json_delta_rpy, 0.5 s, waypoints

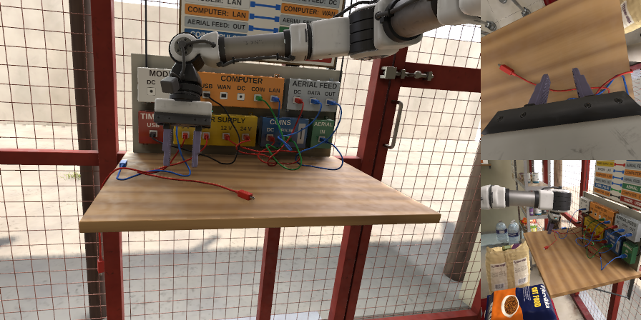R 748 3 60, -21 21 -95, 68 73 1, 44. Base. Camera 254 361 231, 65 -71 -26, -72 -69 7

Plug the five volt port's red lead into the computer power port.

{"arm": {"position": {"x": -36.8, "y": -33.0, "z": 3.9}, "rotation": {"roll": 15.7, "pitch": 16.8, "yaw": 45.5}}, "base": {"forward": 0.2, "left": -0.1, "turn_left": 0.0}}
